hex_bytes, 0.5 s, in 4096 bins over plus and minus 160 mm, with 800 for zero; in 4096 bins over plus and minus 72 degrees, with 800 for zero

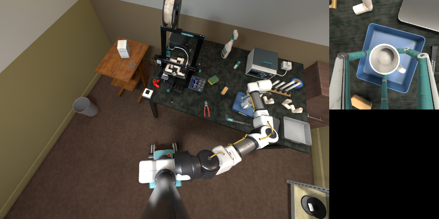R 768 968 444, 31 95 1, -65 22 -73, 73, tips 0 -41 199, 38 22 199, -37 23 199. Base. Camera 1787, -1 93 36, 100 1 0

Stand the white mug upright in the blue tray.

80080080080080080084680072180E8FC88881B6FF88481A800800800
